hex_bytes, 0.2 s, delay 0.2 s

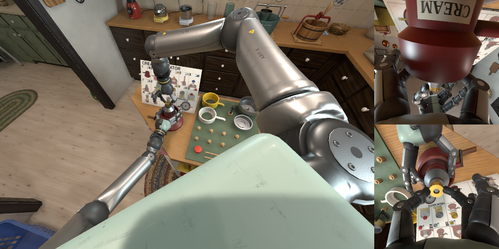R -112 543 500, 0 100 0, -89 0 45, 23, tips 0 -21 144, 23 77 145, 0 19 146, -23 78 145. L -113 612 492, 25 0 97, -97 1 25, 62, tips 0 42 145, 23 -77 145, 0 -37 146, -23 -77 145. Base. Head -29 57. Camera 737, 0 84 54, 100 0 0

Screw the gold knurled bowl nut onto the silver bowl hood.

8028077FF7FE804C44EF58008008008008008008008008008008008008008008008008008009FF800800800800800800800800800800800800800800800800800
